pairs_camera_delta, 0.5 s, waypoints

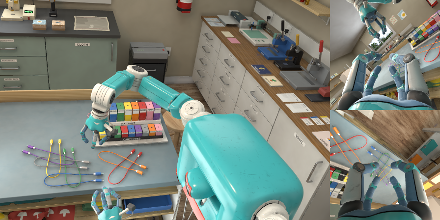R -274 121 1275, -27 81 52, -96 -17 -22, 38, tips 0 -26 123, 26 0 123, 0 26 123, -26 0 123. L -222 297 1192, -37 -75 55, 90 -15 41, 30, tips 0 22 123, 22 0 123, 0 -22 123, -22 0 123. Base. Camera 1123, 12 -82 -56

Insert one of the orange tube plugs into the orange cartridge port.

R: position x=+0 y=+0 z=-1 rotation rx=+0.1 ry=-0.4 rz=+0.2 grip=+1 thumb thumb_x=+0 thumb_y=+0 thumb_z=-1 index index_x=+0 index_y=+0 index_z=+0 middle middle_x=+0 middle_y=+0 middle_z=+0 ring ring_x=+0 ring_y=+0 ring_z=+0 | L: position x=+0 y=+0 z=-1 grip=+1 thumb thumb_x=+0 thumb_y=+0 thumb_z=+0 index index_x=+0 index_y=+0 index_z=+0 middle middle_x=+0 middle_y=+0 middle_z=+0 ring ring_x=+0 ring_y=+0 ring_z=+0 | base forward=-76 left=-2 turn_left=+0.6
